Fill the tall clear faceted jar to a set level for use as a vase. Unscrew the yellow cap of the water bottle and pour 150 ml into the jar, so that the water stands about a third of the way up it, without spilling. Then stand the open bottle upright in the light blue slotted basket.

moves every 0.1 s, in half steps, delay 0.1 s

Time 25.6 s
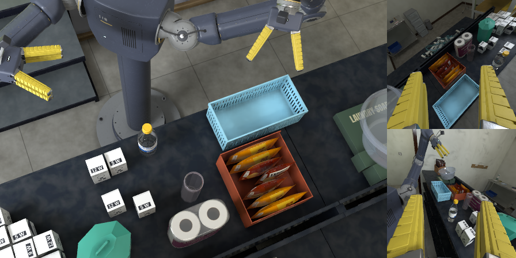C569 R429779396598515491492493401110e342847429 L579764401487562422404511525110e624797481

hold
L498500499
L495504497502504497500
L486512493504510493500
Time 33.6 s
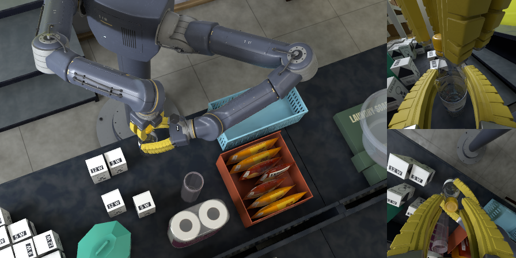C569 R491826376500600500567500575040e420790419 L487847375404526488487500599056e610796424

R500500500500500500460
hold
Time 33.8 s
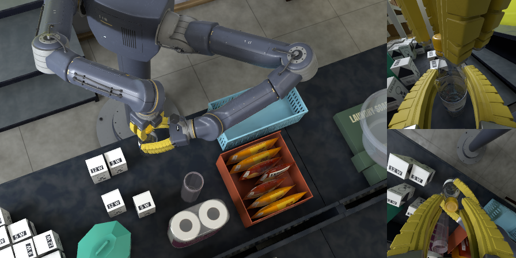C569 R491826376500600500567500575040e420790419 L487847375404526488487500599056e610796424

hold
hold
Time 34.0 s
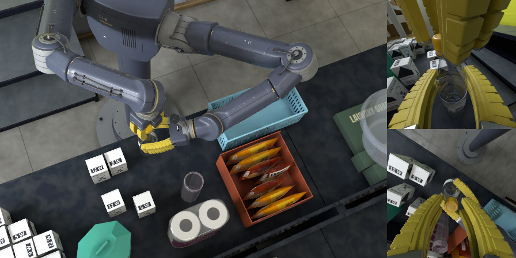C569 R491826376500600500567500575036e420790419 L487847375404526488487500599056e610796424

hold
hold
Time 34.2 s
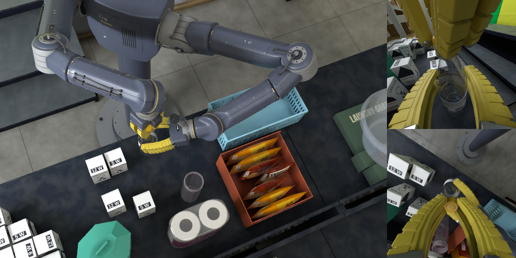C569 R491826376500600500567500575019e420790419 L487847375404526488487500599056e610796424

R500500500
hold
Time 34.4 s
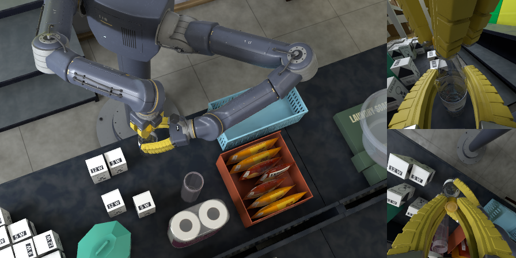C569 R491826376500600500567500575018e420790419 L487847375404526488487500599056e610796424

R500500500500494500500
R500500500500460500500
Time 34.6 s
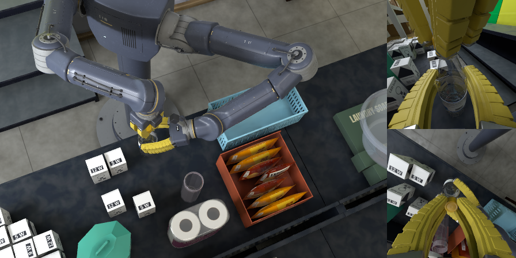C569 R491826376500600500566500575017e420790419 L487847375404526488487500599056e610796424

R500500500498422499500e497498501
R498500499498402499500
